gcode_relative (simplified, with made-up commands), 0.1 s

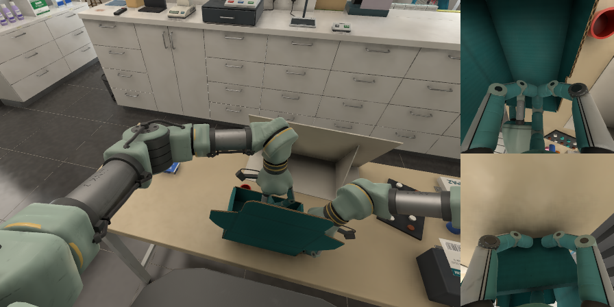R 427 -106 13, -12 41 -90, -87 40 30, 17, tips 0 -16 133, 14 8 133, -14 8 132. L 468 -22 96, -15 -11 -98, 82 54 -19, 0, tips 0 7 133, 6 -4 133, -6 -3 134. Base. Camera 106 18 670, 68 16 -72, 23 -97 0

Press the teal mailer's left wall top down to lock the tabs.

T1 G91 G1 X-0.5 Y0.3 Z-0.1 A0.0 B0.0 C0.0 S1.8
T2 G91 G1 X5.9 Y-12.9 Z1.4 A0.6 B1.3 C-0.5 S0.0
